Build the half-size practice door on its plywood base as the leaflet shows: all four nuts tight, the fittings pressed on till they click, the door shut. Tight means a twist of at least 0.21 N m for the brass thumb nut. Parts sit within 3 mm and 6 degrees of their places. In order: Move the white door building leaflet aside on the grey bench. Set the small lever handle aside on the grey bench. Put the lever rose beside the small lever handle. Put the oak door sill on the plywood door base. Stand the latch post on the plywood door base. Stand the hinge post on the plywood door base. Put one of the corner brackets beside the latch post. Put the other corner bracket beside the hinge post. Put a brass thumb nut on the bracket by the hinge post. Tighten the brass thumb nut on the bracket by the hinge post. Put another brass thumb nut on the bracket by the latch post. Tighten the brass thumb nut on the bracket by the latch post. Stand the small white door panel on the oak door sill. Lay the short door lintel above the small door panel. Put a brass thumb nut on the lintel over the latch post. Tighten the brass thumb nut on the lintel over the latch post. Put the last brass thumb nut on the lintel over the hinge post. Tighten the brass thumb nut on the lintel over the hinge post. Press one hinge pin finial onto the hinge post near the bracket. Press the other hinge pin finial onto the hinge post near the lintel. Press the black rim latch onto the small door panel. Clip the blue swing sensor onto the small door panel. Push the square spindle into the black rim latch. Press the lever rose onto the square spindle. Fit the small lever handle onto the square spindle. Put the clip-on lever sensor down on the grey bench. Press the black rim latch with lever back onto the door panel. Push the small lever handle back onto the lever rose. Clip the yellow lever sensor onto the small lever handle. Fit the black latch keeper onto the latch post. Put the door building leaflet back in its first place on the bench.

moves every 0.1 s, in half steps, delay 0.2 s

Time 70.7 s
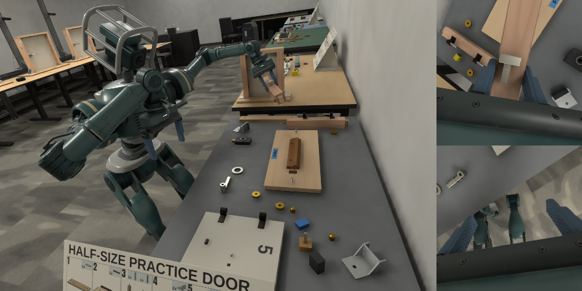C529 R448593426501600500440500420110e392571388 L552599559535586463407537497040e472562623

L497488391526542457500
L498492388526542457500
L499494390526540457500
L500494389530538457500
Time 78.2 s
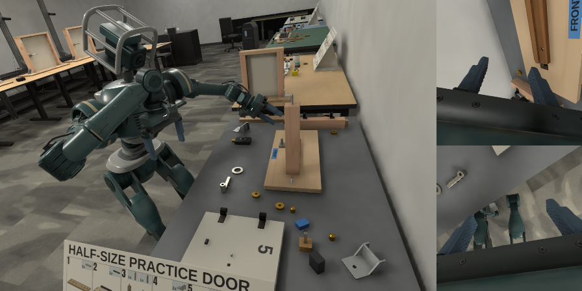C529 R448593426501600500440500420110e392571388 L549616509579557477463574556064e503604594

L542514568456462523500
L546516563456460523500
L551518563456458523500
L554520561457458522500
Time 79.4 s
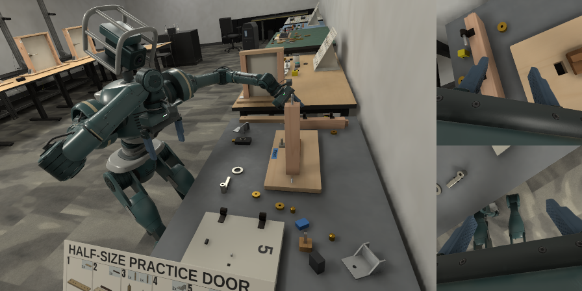C529 R448593426501600500440500420110e392571388 L583628548565573481438538431064e493590611

L559522542469458518500
L549518532478466513500
L534512522484476509500
L516506512493488504500
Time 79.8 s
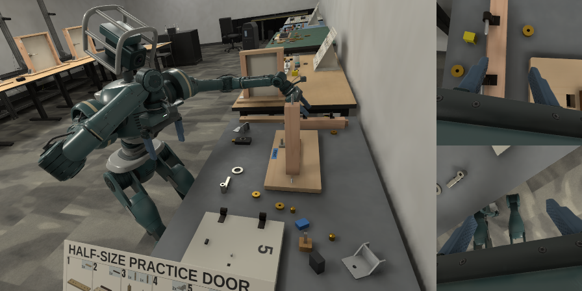C529 R448593426501600500440500420110e392571388 L597634558560578482462508408064e498599603

hold
hold
hold
L504512500
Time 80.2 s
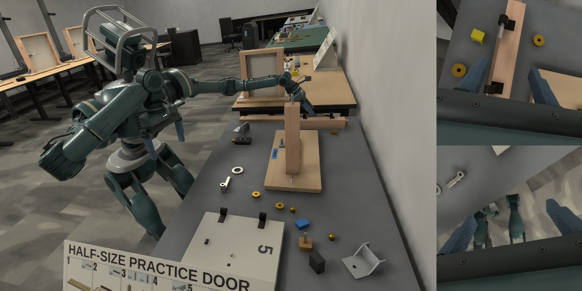C529 R448593426501600500440500420110e392571388 L601635561559579483472500404064e500602599

L510524501
L514538501
L516544500
L517546497
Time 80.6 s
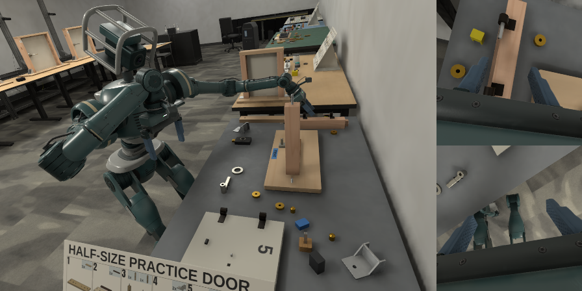C529 R448593426501600500440500420110e392571388 L602638561559579483472500404064e500603598

L514540496
L512532497
L509526499
L504516500
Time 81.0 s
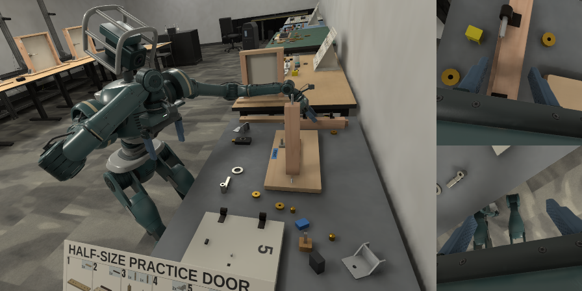C529 R448593426501600500440500420110e392571388 L605647561559579483472500404064e502607593

hold
hold
L500498500500498500460
L500500500500498500460
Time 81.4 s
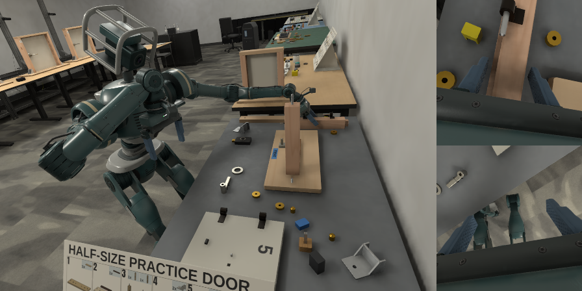C529 R448593426501600500440500420110e392571388 L607651560559579483472500404064e502609591

L500500500500500500460
L500500500500500500460
L500500500500500500460
L500500500500500500490
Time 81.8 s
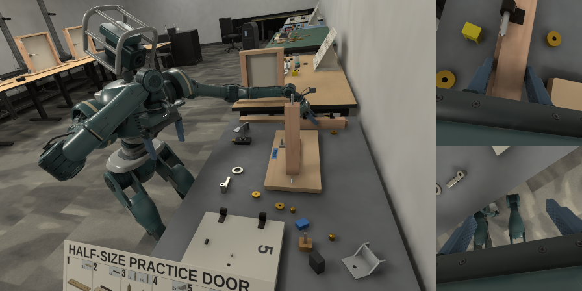C529 R448593426501600500440500420110e392571388 L607651560559579483473500404045e502609591

L500500500500500500490
L500500500500500500490
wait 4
L500484500e501488506
L500464500
L500442500
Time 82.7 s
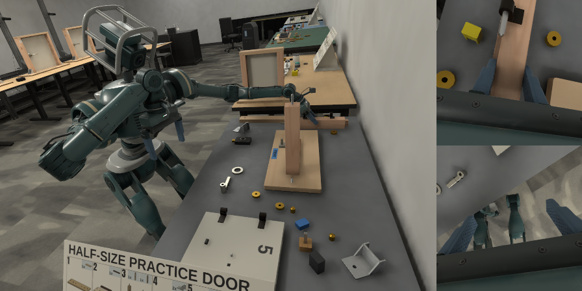C529 R448593426501600500440500420110e392571388 L607651560559579483473500404040e502609591

L499434498
L500440500
L500458500
L500478500
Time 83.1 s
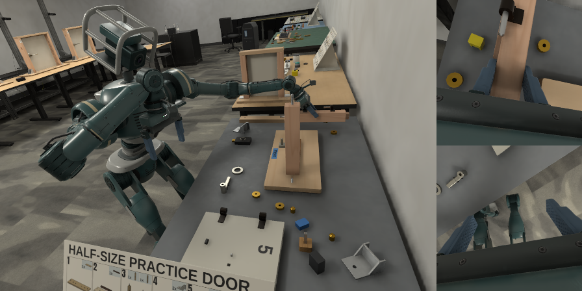C529 R448593426501600500440500420110e392571388 L607639560559579483473500404040e503604593

hold
hold
hold
B496498500
B484494500
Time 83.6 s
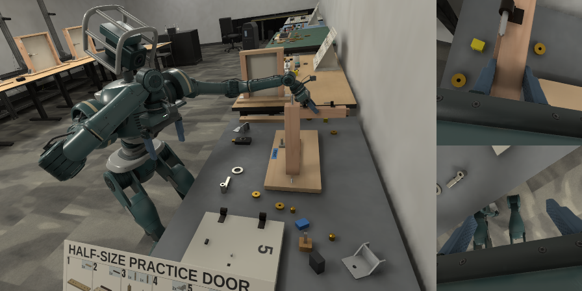C529 R448593426501600500440500420110e392571388 L607636560559579483473500404040e503603593

B469489499
B457485499
B454483500
B458485500
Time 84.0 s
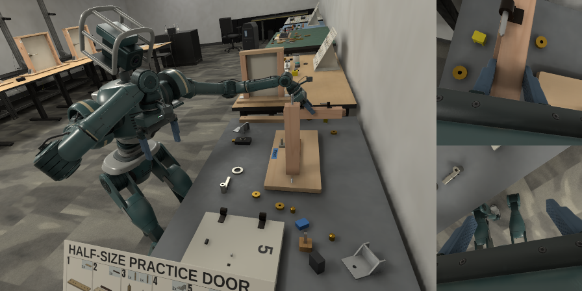C529 R442593428500600500440500420110e385571390 L600636562559579483473500404040e497603595

B469489500
L502500499 B485494500
B496498500
B499500500
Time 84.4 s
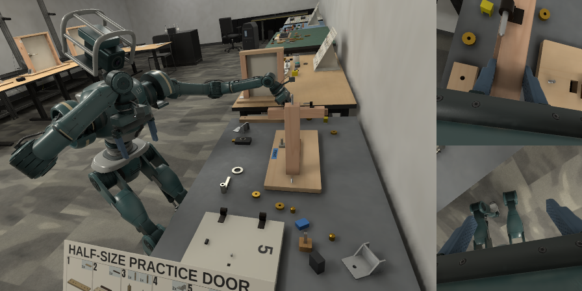C529 R423592434501600500440500420110e367571396 L582635568559579483473500404040e479603600

B498500500
hold
hold
hold
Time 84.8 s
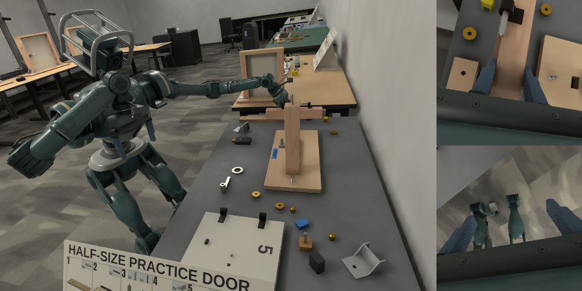C529 R422593434501600500440500420110e365571396 L581636568559579483473500404040e477603601

hold
L497494499502502499500
L498480497510514494500
L499464494522530490500
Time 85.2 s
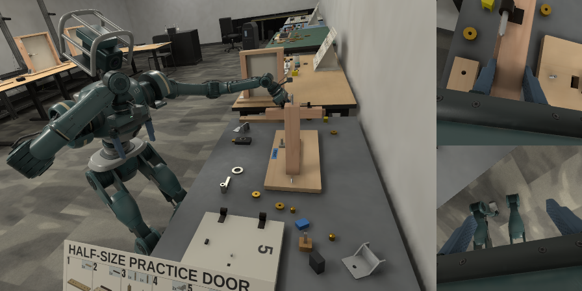C529 R421593434501600500440500420110e365571396 L580636568559579483473500404040e477603601

L498450492530540487500
L497444490535546484500
L498442489537548483500
L498442489537548483500
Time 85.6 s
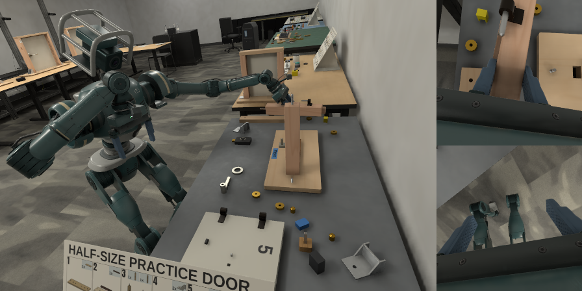C529 R421593434501600500440500420110e365571396 L580629567560578483455515412040e477600602

L497440488538546482500
L497440488538546482500
L498440489538546482500
L498442489538546482500
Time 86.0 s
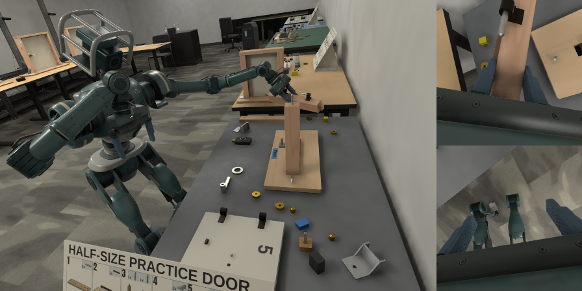C529 R421593434501600500440500420110e365571396 L580617564563575482432543441040e478596602

L497444488540546481500
L496446486540546481500
L494450482540546481500
L493456476540544481500
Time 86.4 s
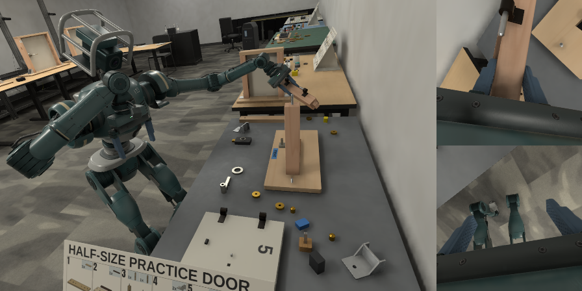C529 R421593434501600500440500420110e365571396 L579605562566573481425564483040e479593602

L492464470542544480500
L491472464542544480500
L488478459543544482500
L485484455543544482500
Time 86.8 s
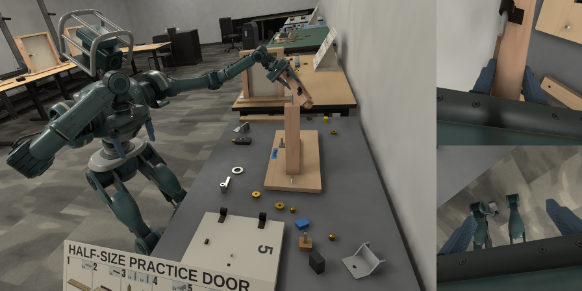C529 R421593434501600500440500420110e365571396 L578597557569570481436571529040e481590600

L485490451542544480500
L484494449542542480500
L484498449543542482500
L485502446543542482500
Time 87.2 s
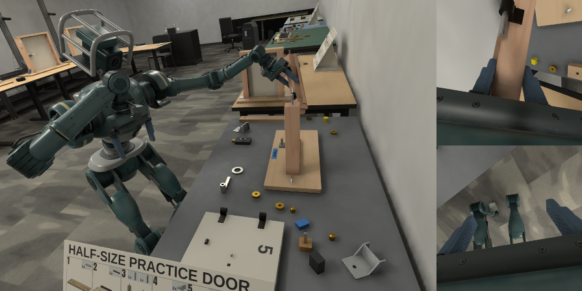C529 R421593434501600500440500420110e365571396 L575593548571567480461562568040e482589598

L485510451543542482500
L486518457543540479500
L488528463543540479500
L489538465543538482500
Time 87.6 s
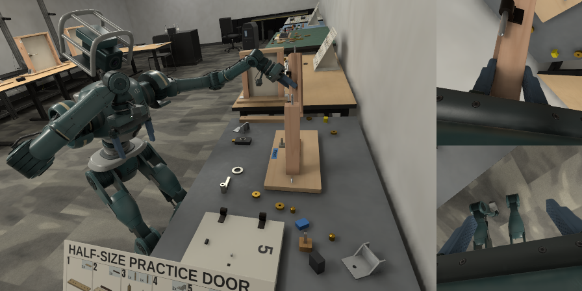C529 R421593434501600500440500420110e365571396 L572595536573565479493538592040e483590596

L491544473534532487500
L493548481524522490500
L497544490512510493500
L498534497
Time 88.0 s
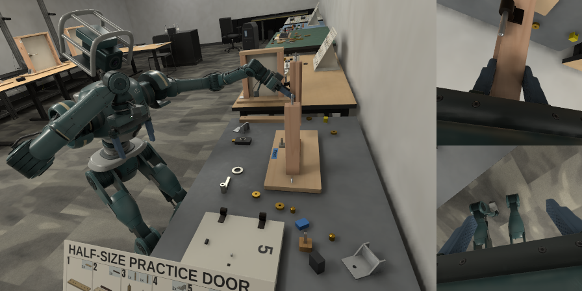C529 R421593434501600500440500420110e365571396 L570603529575562478523507597040e483592596

L498516501
L498502501500500500500
hold
hold
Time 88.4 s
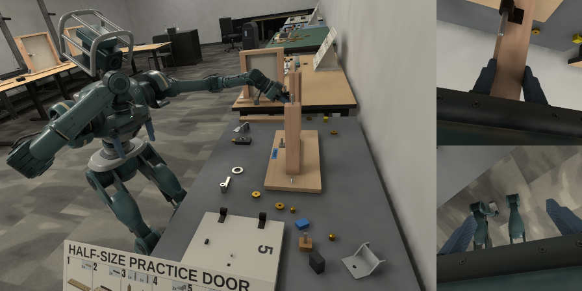C529 R421593434501600500440500420110e365571396 L570610528576561478527500596040e482594597

L500504496
L498510492
L499514494
L498510497
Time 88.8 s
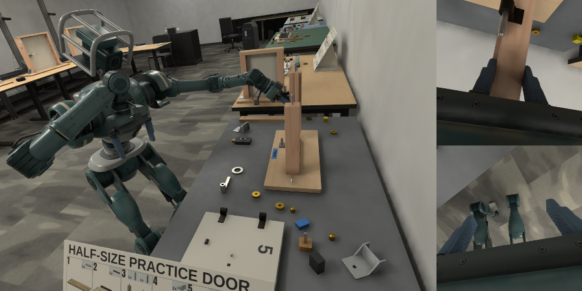C529 R421593434501600500440500420110e365571396 L570611527576562478528500596040e482594596

L497506499
hold
hold
L500496500
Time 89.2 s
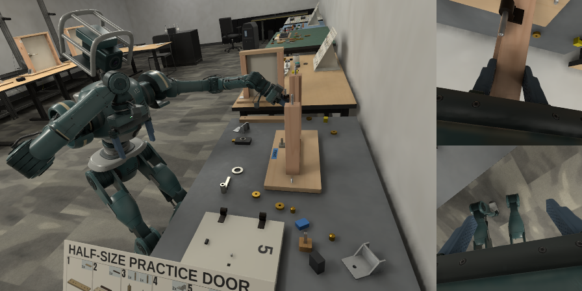C529 R421593434501600500440500420110e365571396 L569614526576562478528500596040e482595596

hold
L500500500
L500504500
L498508501
L498506501
L500502500
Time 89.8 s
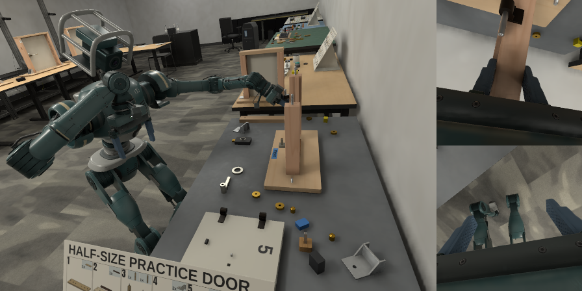C529 R421593434501600500440500420110e365571396 L569614527576562478528500596040e482595596

L500500500
hold
hold
L498506501
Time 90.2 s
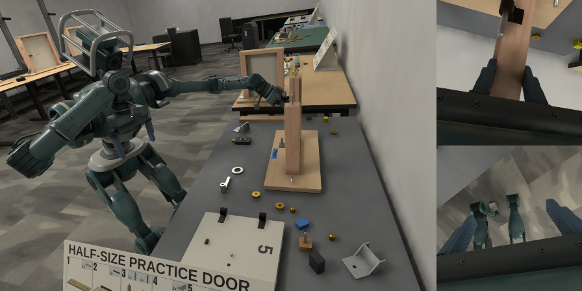C529 R421593434501600500440500420110e365571396 L570615527576562478528500596040e482595596

L498516501
L500520500
L500518500
L500508500
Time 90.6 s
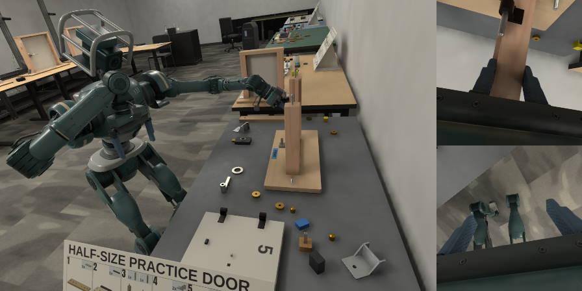C529 R421593434501600500440500420110e365571396 L569617527576561478528500596040e481596596

L498502501
hold
hold
L501500502501500502516
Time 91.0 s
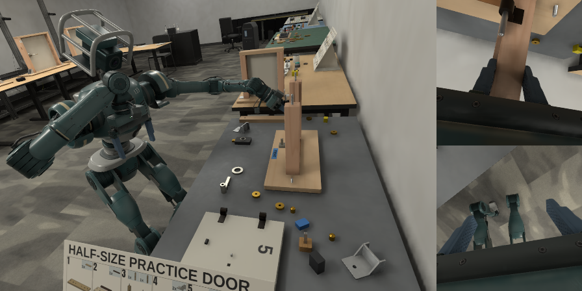C529 R421593434501600500440500420110e365571396 L569620526576561478528500596040e481597596

hold
L500500500500500500500
L499502498
L497500499
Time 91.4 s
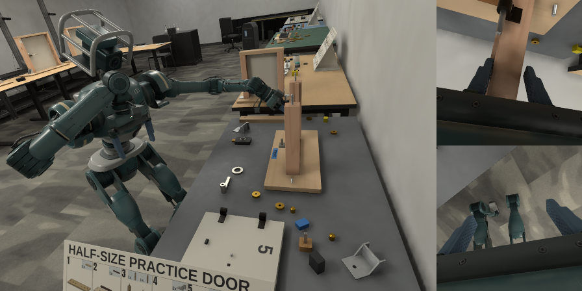C529 R421593434501600500440500420110e365571396 L570620527575562478528500596053e481597596

L486490504
L475480508
L459468512
L448462514498498501500
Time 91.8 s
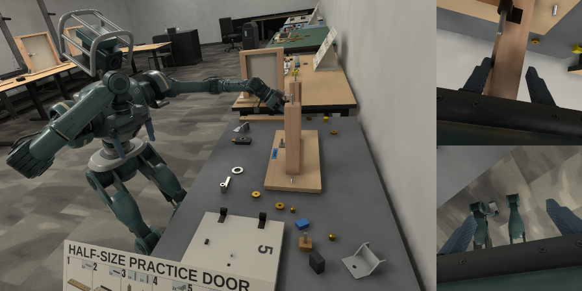C529 R421593434501600500440500420110e365571396 L568619527576562478528500596056e481596597

L447464512487492505500
L451472508471482510500
L455480506460474514500
L455486503452470517500
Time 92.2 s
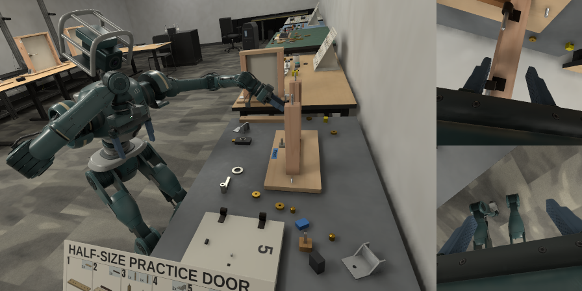C529 R421593434501600500440500420110e365571396 L558612530576562477525505597056e478593604

L454488501450468518500
L454488501451468519500
L457488502450468522500
L457488502450468522500
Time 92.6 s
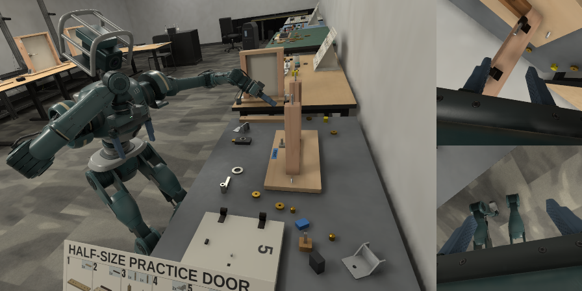C529 R421593434501600500440500420110e365571396 L548608530574561473502538592056e474590610

L456490500450468522500
L458488499450468522500
L460492495451468524500
L464492493451468524500
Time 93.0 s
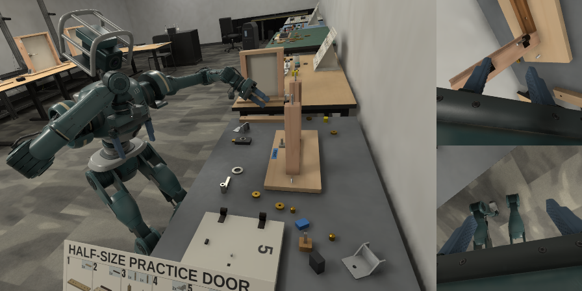C529 R421593434501600500440500420110e365571396 L539605531572561467474567569056e470586616

L466494490452470525500
L470494485452470525500
L474498483453468527500
L476500479453468530500
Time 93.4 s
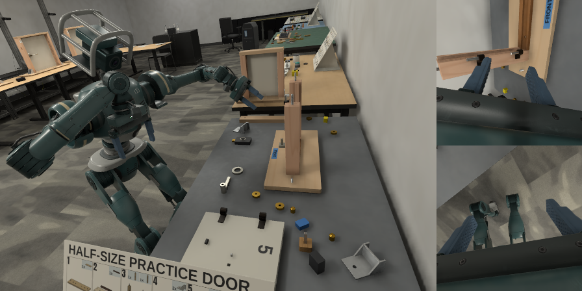C529 R421593434501600500440500420110e365571396 L531604529570560462449580533056e466583619

L479500475453470530500
L481500472454470529500
L485502470454468529500e513510490
L488504468455468531500
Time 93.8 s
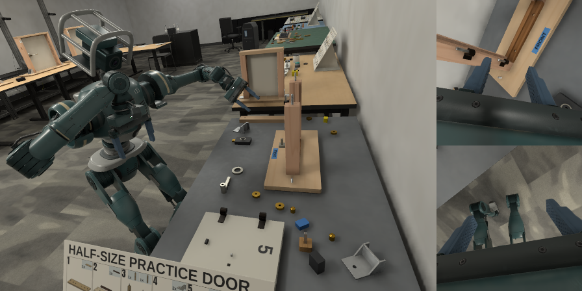C529 R421593434501600500440500420110e365571396 L525603525567560456430571491056e467583619

L492504463455470531500
L496508461455470533500
L496510458455470533500
L498510457456470532500
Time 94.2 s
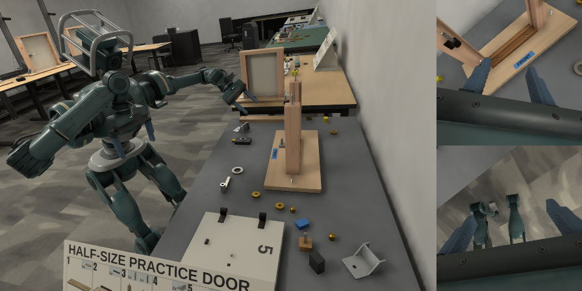C529 R421593434501600500440500420110e365571396 L523604517565559452424545453056e470587615

L498508462463474528500
L501506469472480523500
L502502483485490514500
hold
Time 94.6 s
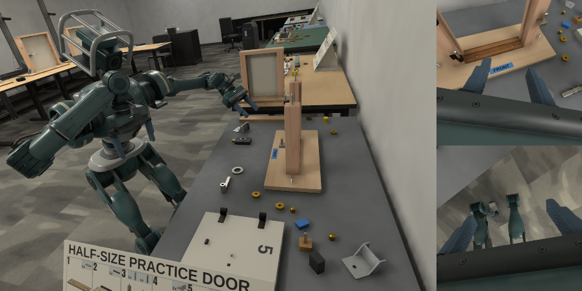C529 R421593434501600500440500420110e365571396 L522606509562558447431509429056e474594609

hold
hold
hold
B504497506
B509492518
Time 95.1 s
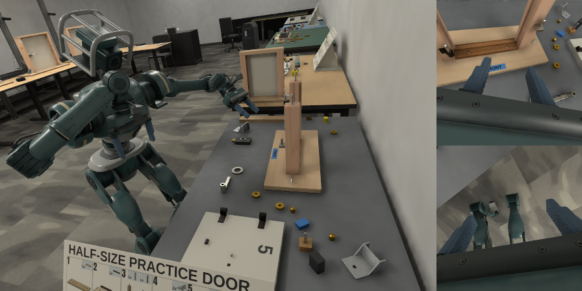C529 R421593434501600500440500420110e365571396 L522606506561558446434500425056e475595607

B516487531
B522482542
L500502500 B528477552
B533473561
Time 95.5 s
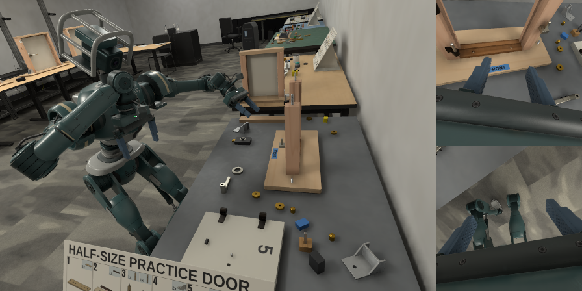C529 R427593432501600500444500417110e373571392 L524606509564557449437500422056e472595608

B536470568
B539469574
B541468577
B542468577
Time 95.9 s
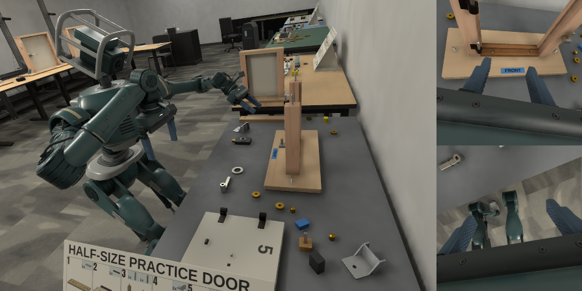C529 R447593427501600500460500408110e401571377 L529607520572557461452500412056e460595608

B541468576
B539470573
B535472567
B531475559
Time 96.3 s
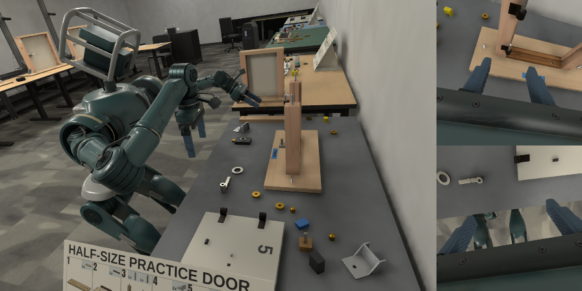C529 R474593426501600500482500402110e441571367 L533607535579558478473500404056e446595605

B526478550
B521482540
B515488528
B508493516
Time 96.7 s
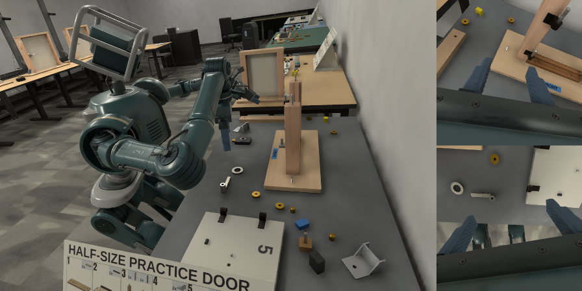C529 R496593429501600500500500400110e473571366 L533607548581558493491500400056e435595601

hold
hold
hold
hold
